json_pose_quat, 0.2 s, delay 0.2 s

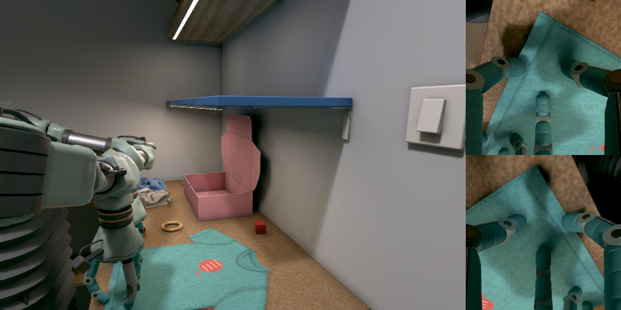R 391 -184 17, 1 1 -100, -50 87 0, 43, tips 0 -29 146, 26 15 147, -25 15 147. L 386 -34 17, 0 0 -100, 50 87 0, 42, tips 0 29 147, 26 -15 147, -25 -15 147. Base. Camera 485 -735 385, 22 96 -17, 97 -23 1
{"right": {"position": [0.391, -0.184, 0.017], "rotation": [0.004, -0.260, 0.966, 0.003], "gripper": 0.043, "thumb": [0.000, -0.029, 0.146], "index": [0.026, 0.015, 0.147], "middle": [-0.025, 0.015, 0.147]}, "left": {"position": [0.386, -0.034, 0.017], "rotation": [0.001, 0.259, 0.966, 0.001], "gripper": 0.042, "thumb": [0.000, 0.029, 0.147], "index": [0.026, -0.015, 0.147], "middle": [-0.025, -0.015, 0.147]}, "base": [0.000, 0.000, 0.000]}

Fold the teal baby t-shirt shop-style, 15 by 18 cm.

{"right": {"position": [0.369, -0.183, 0.015], "rotation": [0.001, -0.260, 0.966, 0.003], "thumb": [0.000, -0.030, 0.146], "index": [0.027, 0.015, 0.147], "middle": [-0.024, 0.015, 0.146]}, "left": {"position": [0.364, -0.034, 0.015], "rotation": [0.000, 0.260, 0.966, 0.001], "gripper": 0.044, "index": [0.028, -0.016, 0.147], "middle": [-0.025, -0.015, 0.146]}}
